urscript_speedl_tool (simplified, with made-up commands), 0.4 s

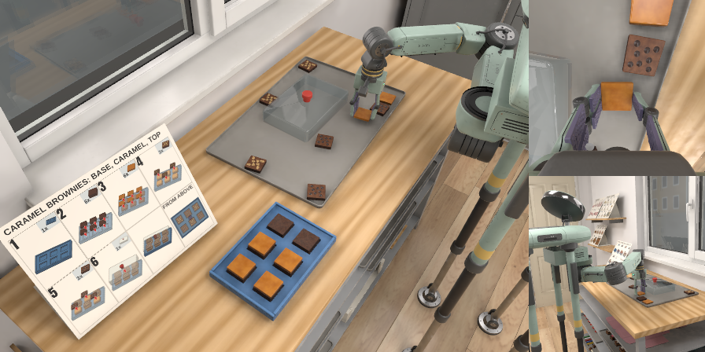R 315 955 1148, 0 100 0, 90 0 -44, 49. Base. Camera 989, 0 74 67, 100 0 0

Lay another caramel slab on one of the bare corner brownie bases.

speedl(in_tool([-0.046, -0.001, -0.128, 0.01, 0.00, 0.02]), a=5)
rq_move(158)
set_base([0.000, 0.000, 0.000])
